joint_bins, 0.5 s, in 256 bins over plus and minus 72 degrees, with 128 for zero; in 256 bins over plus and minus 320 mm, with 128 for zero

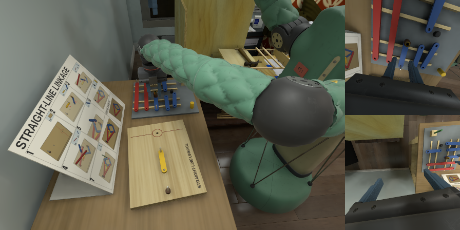R joints -18 126 26 100 124 -88 23, 685 -511 321, 0 0 -100, 0 100 0, 110. L joints 106 11 -103 88 -75 81 -23, 763 -166 80, 0 1 -100, -99 14 0, 32. Torso joints 476. Camera 845 466 576, -17 -69 -71, -97 26 -1

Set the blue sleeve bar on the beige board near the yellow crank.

128 128 128 128 128 128 128 255 125 128 126 129 125 126 129 74 128
